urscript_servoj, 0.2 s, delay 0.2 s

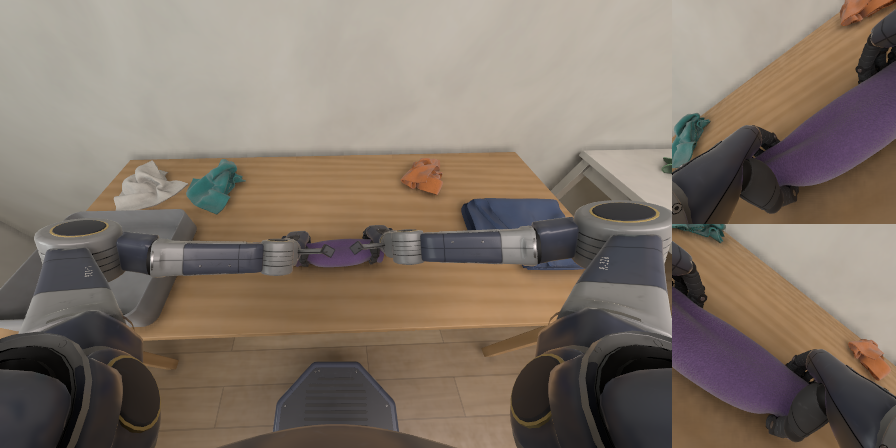R joints 41 81 -121 105 27 -50 91, 477 -105 821, 1 9 -100, 99 12 2, 55, tips 15 12 125, 21 82 125, 4 83 125, -13 83 121, -28 85 109. L joints 38 73 -117 108 23 -65 97, 459 90 819, 2 -9 -100, -100 -3 -2, 38, tips 16 -24 124, 21 -74 125, 4 -79 125, -13 -76 122, -28 -78 109. Torso joints 571. Base. Head 0 52. Camera 109 0 1426, 62 0 -79, 0 -100 0
servoj([0.7079, 1.4069, -2.1121, 1.8358, 0.4742, -0.8692, 1.5959]) # right
rq_move(108) # right
set_thumb([0.015, 0.012, 0.125]) # right
set_index([0.021, 0.082, 0.125]) # right
set_middle([0.004, 0.083, 0.125]) # right
set_ring([-0.013, 0.083, 0.121]) # right
set_little([-0.028, 0.085, 0.109]) # right
servoj([0.6706, 1.2755, -2.0440, 1.8803, 0.4060, -1.1275, 1.6954]) # left
rq_move(155) # left
set_thumb([0.016, -0.024, 0.124]) # left
set_index([0.021, -0.074, 0.125]) # left
set_middle([0.004, -0.079, 0.125]) # left
set_ring([-0.013, -0.076, 0.122]) # left
set_little([-0.028, -0.078, 0.109]) # left
set_torso([0.571])
set_base([0.000, 0.000, 0.0000])
set_head([-0.0016, 0.9021])

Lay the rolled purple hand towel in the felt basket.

servoj([0.7118, 1.4088, -2.1124, 1.8376, 0.4758, -0.8675, 1.5943]) # right
rq_move(140) # right
set_thumb([0.016, 0.024, 0.124]) # right
set_index([0.021, 0.076, 0.125]) # right
set_middle([0.004, 0.079, 0.125]) # right
set_ring([-0.012, 0.077, 0.121]) # right
set_little([-0.028, 0.079, 0.109]) # right
servoj([0.6699, 1.2764, -2.0424, 1.8817, 0.4077, -1.1293, 1.6951]) # left
rq_move(139) # left
set_thumb([0.015, -0.019, 0.124]) # left
set_index([0.021, -0.075, 0.126]) # left
set_middle([0.004, -0.075, 0.126]) # left
set_ring([-0.013, -0.076, 0.121]) # left
set_little([-0.028, -0.077, 0.110]) # left
set_head([0.0005, 0.9022])
